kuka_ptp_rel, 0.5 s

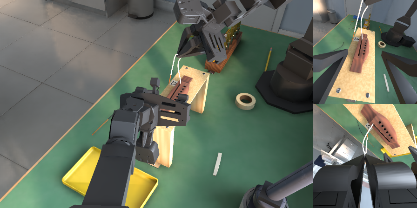R joints 68 -7 100 -33 64 25, 302 -134 256, 60 18 -78, -67 65 -36, 0. L joints 59 14 101 82 23 96, 282 -57 188, 9 -89 -44, -98 -16 14, 66. Camera 34 399 672, 38 -61 -70, -85 -53 0

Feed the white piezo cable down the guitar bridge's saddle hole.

R: PTP_REL {A1 4.18, A2 -1.23, A3 9.04, A4 -7.42, A5 -5.58, A6 9.13}
R: GRIP(0.0)
